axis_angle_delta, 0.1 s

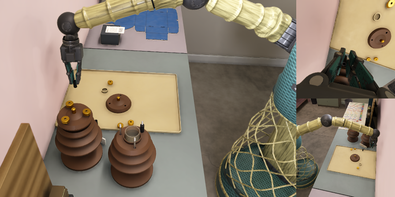R 980 -505 1008, 10 19 -98, -89 45 -1, 13. Base. Camera 1189 420 1765, -39 -62 -69, -87 49 5

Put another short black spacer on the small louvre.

position: -0.3 3.8 2.5; rotation: 0.01 0.02 1.00 9.5; gripper: 0.9
base: 0.0 0.0 0.0
